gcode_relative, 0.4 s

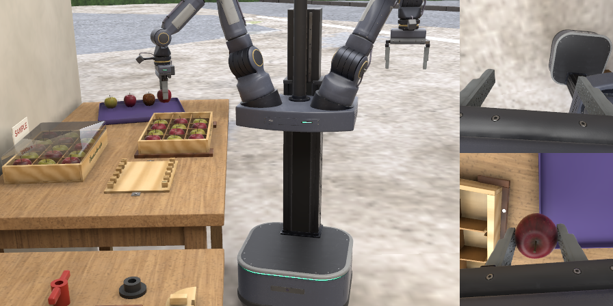R 196 -502 110, 0 0 -100, -87 -50 0, 54. L 252 400 251, 0 0 -100, 0 -100 0, 110. Base. Camera 2260 337 578, -92 -26 -31, -26 96 -3

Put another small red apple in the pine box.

T1 G91 G1 X49.6 Y15.8 Z4.4 A0.1 B0.1 C15.7 S47.5
